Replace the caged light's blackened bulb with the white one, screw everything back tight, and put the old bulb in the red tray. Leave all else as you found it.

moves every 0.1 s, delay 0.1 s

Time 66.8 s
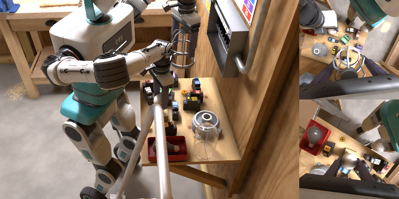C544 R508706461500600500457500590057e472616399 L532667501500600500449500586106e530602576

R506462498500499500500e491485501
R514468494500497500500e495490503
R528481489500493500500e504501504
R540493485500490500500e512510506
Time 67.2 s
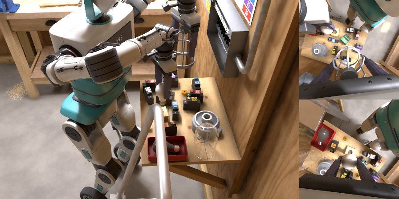C544 R512688459500600500454500589057e469611399 L532667501500600500449500586106e530602576

R548499482500489500500e516513508
R551500481499488499500e518514512
R551500480499488499500e519515515
R551501481500488499500e519515518
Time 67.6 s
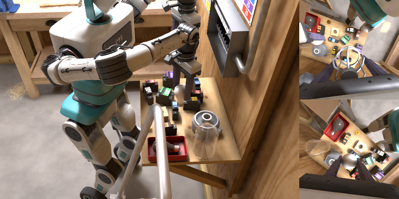C544 R533688452499600500439499579057e478618404 L532667501500600500449500586106e530602576

R546501483500489499500
R539501485499491498500
R526503490499494498500
R515506495499497499500
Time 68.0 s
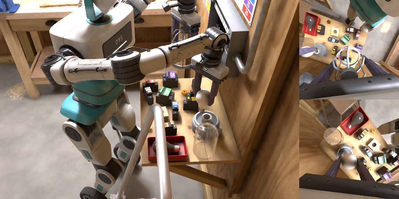C544 R550688445499600501429499570057e484623411 L532667501500600500449500586106e530602576

R507510498
R502511499500499499500
R500507500
hold
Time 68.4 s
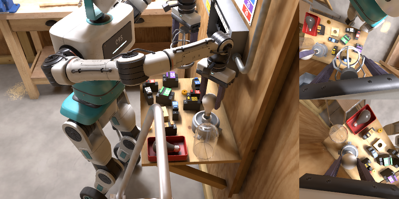C544 R554692444500600500426500568057e486626413 L532667501500600500449500586106e530602576

hold
R500503500500490500500
R500505500500479500500
R500507500500470500500e501502500
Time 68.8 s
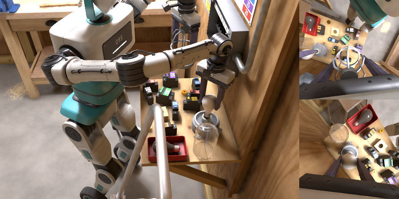C544 R554693444500600500422500563057e486627413 L532667501500600500449500586106e530602576

R500508500500465500500
R500507500500469500500
R500506500500477500500
R500506500500487500500
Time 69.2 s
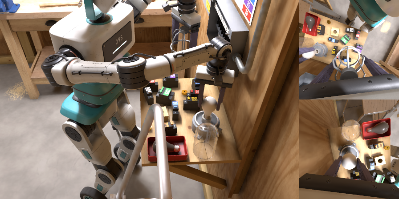C544 R554696444500600500402500521057e486629412 L532667501500600500449500586106e530602576

R500506500499500500500
R500504500500522500500
R500503499500542500500e499496500
R500503499500551500500
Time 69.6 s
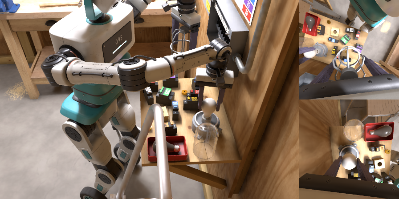C544 R554698444500600500405500532057e486629412 L532667501500600500449500586106e530602576

R500503499500553500500
R500503499499553500500e499495502
R500503499500553500500
R500503499500553500500e499494502
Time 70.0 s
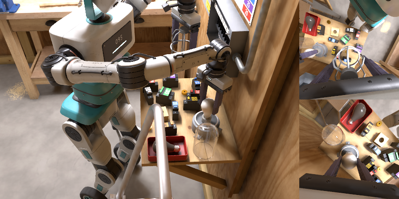C544 R554698444500600500447500585057e486628412 L532667501500600500449500586106e530602576

R500503499499553500500
R500503499500553500500
R500503499500553500500e501494504
R500503499500553501500
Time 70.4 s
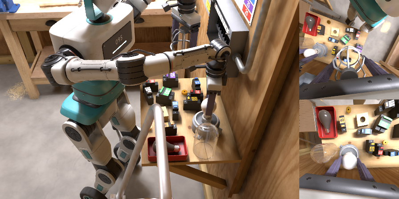C544 R554698444500600500532500595057e486625414 L532667501500600500449500586106e530602576

R500503499500553501500
R500502499500553500500e500492505
R500502499500553500500
R500502499500553500500
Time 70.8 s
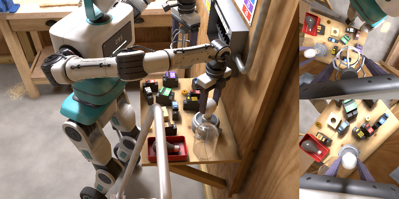C544 R554698444500600500585500552057e485622415 L532667501500600500449500586106e530602576

R500502499500549500500e500494505
R500502499500531500500
hold
hold
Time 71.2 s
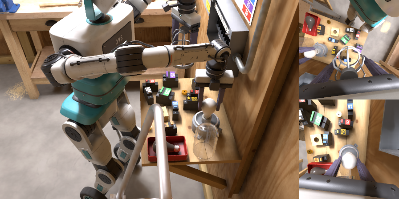C544 R554698444500600500599500489057e485620417 L532667501500600500449500586106e530602576

hold
R500501499499501501511
R500500499499497500500
R500500499500475500500
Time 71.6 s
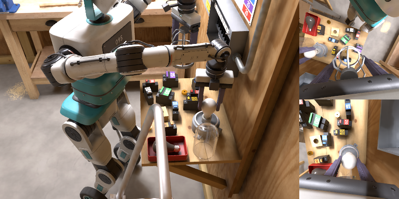C544 R554698444500600500599500489057e485620417 L532667501500600500449500586106e530602576

R500500499500453501500e502507497
R500500499500444500500
R500500500500441500500e501506496
R500500500500441500500
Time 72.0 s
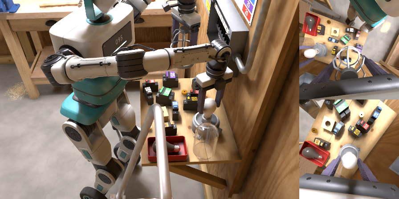C544 R554698444500600500577500564068e486623415 L532667501500600500449500586106e530602576

R500500500500441500500
R500500500500441500500e500506497
R500500500500441500500
R500500501500441500500
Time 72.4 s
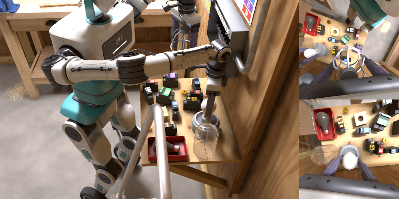C544 R554698444500600500508500600068e486626413 L532667501500600500449500586106e530602576

R500501500500442500500e501505498
R500500499500442500500
R500500500500441500500
R500500500500441500500e500504499
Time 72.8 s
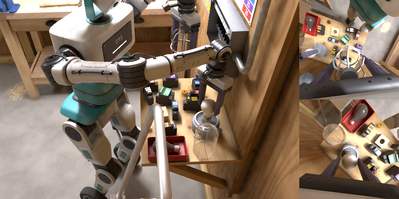C544 R554698444500600500420500560068e487630412 L532667501500600500449500586106e530602576

R500500500500441500500
R500500500500441499500
R500500500500445499479e501503498
R500500500500466500500
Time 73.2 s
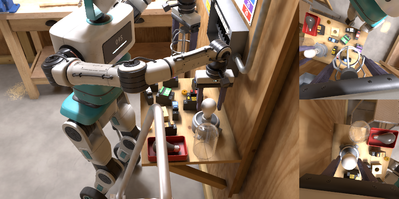C544 R554698444500600500403500478068e487631411 L532667501500600500449500586106e530602576

hold
hold
R500500500500500500500
hold
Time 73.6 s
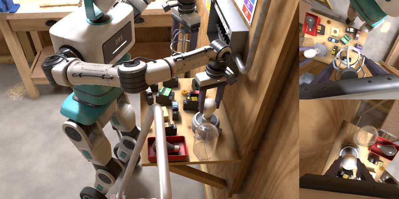C544 R554698444500600500405500468057e487631411 L532667501500600500449500586106e530602576

R500500500500504500500
R500500500500525500500
R500500500500547500500e499495501
R500500500500557500500
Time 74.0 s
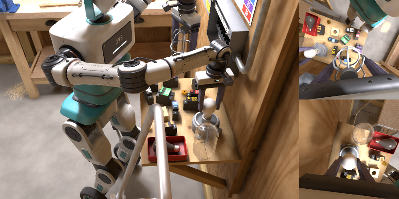C544 R554698444500600500400500493057e487631411 L532667501500600500449500586106e530602576

R500500500500559500500
R500500500500559500500e500493503
R501500500500559500500
R501500500500559500500
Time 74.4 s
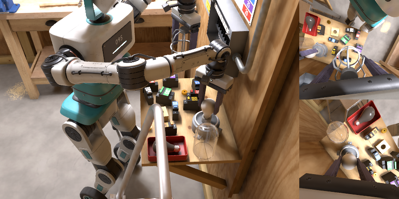C544 R554698444500600500441500581057e486628412 L532667501500600500449500586106e530602576

R501500500500559500500e500493504
R501500499500559500500
R501500499500559500500
R501500499500559500500e500493504
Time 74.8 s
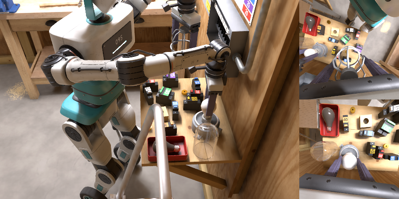C544 R554698444500600500515500599057e486626413 L532667501500600500449500586106e530602576

R501500499500559500500
R501500499500559500500e499492505
R501500498500559500500
R501500498500559500500
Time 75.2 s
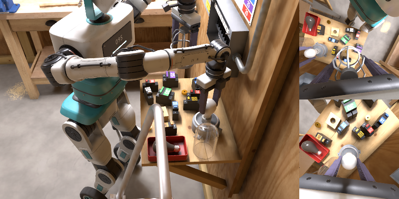C544 R554699445500600500587500550057e486623415 L532667501500600500449500586106e530602576

R501500498500555500511e499492505
R500500498500534500500
R500500498500512500500
hold
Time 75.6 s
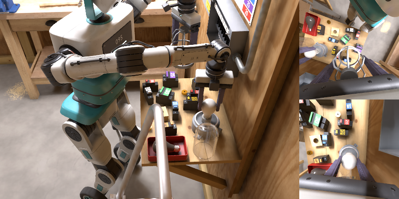C544 R554699444500600500599500489064e485620417 L532667501500600500449500586106e530602576

R500500500500496500500
R500500501500475500500
R500500500500453500500
R500500499500443500500e501506497
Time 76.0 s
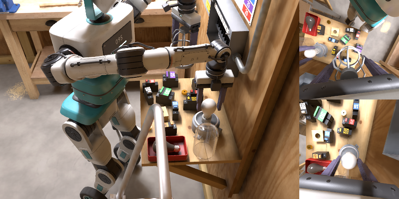C544 R554699444500600500597500525068e485622415 L532667501500600500449500586106e530602576

R500501499500441500500
R500500501500441500500
R500500500500441500500e501506497
R500500500500441500500
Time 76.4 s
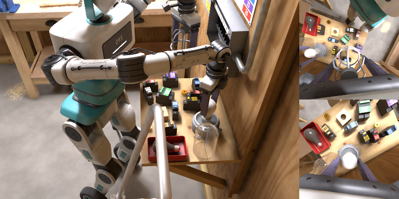C544 R554699444500600501541500591068e486625414 L532667501500600500449500586106e530602576

R500500500499441500500
R500500500500442500500e500505498
R500500500500442500500
R500500499500441500500
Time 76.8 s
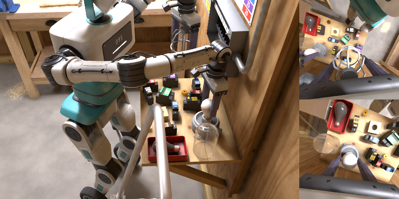C544 R555699444500600500465500594068e486627413 L532667501500600500449500586106e530602576

R499500500500441500500e501505498
R500500500500441499500
R500500500500441499500e500502498
R500500500500441500500
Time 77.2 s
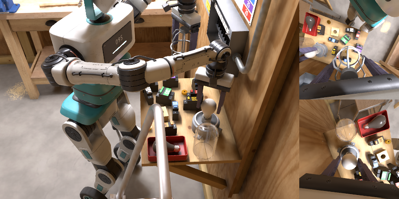C544 R554699444500600500405500531068e486630412 L532667501500600500449500586106e530602576

R500500500500445500479
R500501500500466500500
R500500500
hold
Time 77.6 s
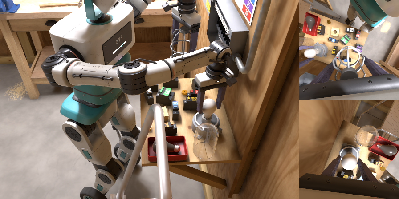C544 R554699444500600500405500468068e487632411 L532667501500600500449500586106e530602576

R500500501500500500500
hold
R500500500500504500500
R500500500500525500500e499495501
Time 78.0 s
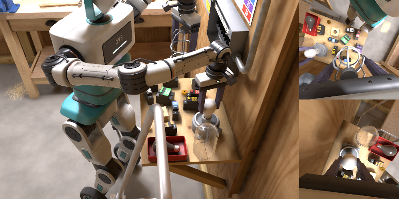C544 R554699444500600500405500469057e487632411 L532667501500600500449500586106e530602576

R500500500500547500500
R500500501500557500500
R500500501500559500500e501494503
R501500501500559500500
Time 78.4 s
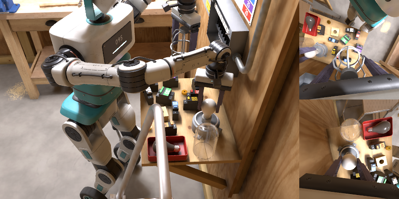C544 R554699444500600500412500547057e486630412 L532667500500600500449500586106e530602576

R501500500500559500500e500494503
R501500500500559500500
R502500500500559500500e500494504
R502500500500559500500
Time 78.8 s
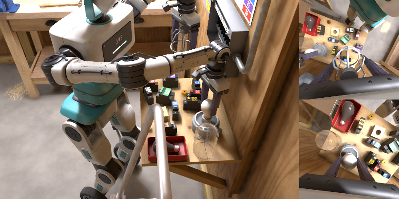C544 R554699444500600500471500596057e486628412 L532667501500600500449500586106e530602576

R502500499500559500500e500493504
R502500499500559500500
R502500499500559500500e499493504
R502500498500559500500
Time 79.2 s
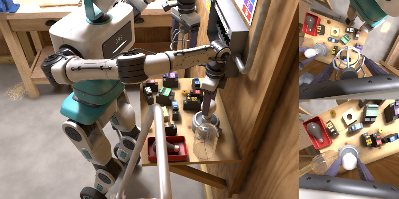C544 R554699445499600500565500576057e486624414 L532667501500600500449500586106e530602576

R502500498499559500500e498492505
R501500498499559500500
R501500497499555500511
R501500497499535500500e499494504
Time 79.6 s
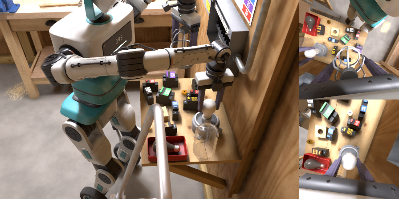C544 R554699445500600501600500509057e486622416 L532667501500600500449500586106e530602576

hold
R500500497
hold
hold
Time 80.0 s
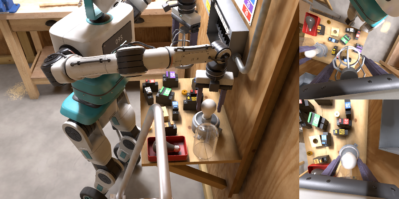C544 R554699444500600500599500488068e485621416 L532667501500600500449500586106e530602576

hold
hold
hold
R500500500500475500500
R500500500500451500500
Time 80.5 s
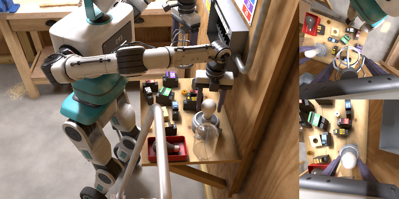C544 R554699444500600500600500493068e486622416 L532667501500600500449500586106e530602576

R500500500500442500500e500506496
R500500500500441500500
R500500500500441500500
R500501500500442500500e501507496
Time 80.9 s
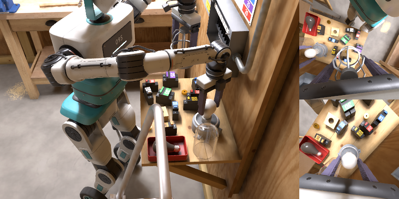C544 R554699444500600500569500573068e486625414 L532667501500600500449500586106e530602576

R500500500500441500500
R500500500500441500500e501505498
R499501500500441500500
R500500500500441500500
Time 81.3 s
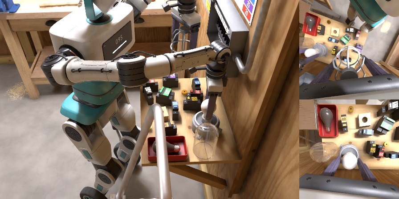C544 R554699444500600500497500600068e486627413 L532667501500600500449500586106e530602576

R500500500500442500500e501505499
R500500500500442500500
R500499500500441500500
R500500500500441500500e500504499
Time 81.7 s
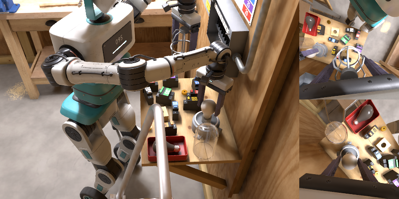C544 R554699444500600500420500561068e486630412 L532667501500600500449500586106e530602576

R500500500500441499500
R500500500500445499479
R500500500500466500500
hold
